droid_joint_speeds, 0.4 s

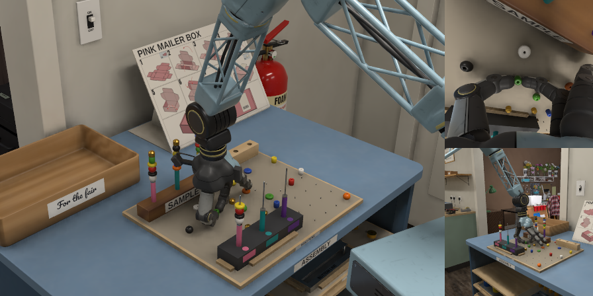R joints -30 51 -15 104 11 24 63, 696 184 18, 8 -10 -99, 61 -78 13, 11, tips 0 -20 157, 30 119 162, 0 15 160, -30 118 163. Torso joints 617. Camera -453 796 919, 77 -42 -49, -47 -88 1

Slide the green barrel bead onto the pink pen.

[-0.01, -0.06, -0.02, 0.02, -0.01, 0.04, 0.00, 1.00, 0.000, 0.000, 0.000, 0.000, -0.004, 0.003, 0.000, 0.000, 0.000, 0.000, -0.003, 0.003, 0.000]
